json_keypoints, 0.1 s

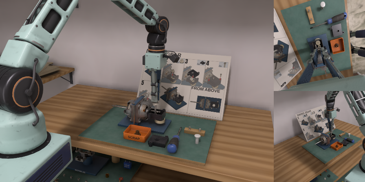R 531 -230 149, -1 -1 -100, -100 7 0, 13. Base. Camera -453 -464 533, 90 29 -34, 30 -95 0
{"arm": {"points": [532.0, -229.2, 268.6, 547.8, -231.1, 148.5, 514.8, -228.8, 148.6]}, "base": [0.0, 0.0, 0.000]}

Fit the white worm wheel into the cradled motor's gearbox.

{"arm": {"points": [532.0, -229.2, 263.6, 545.5, -231.0, 143.5, 517.1, -229.0, 143.6]}, "base": [-0.1, 0.0, 0.000]}
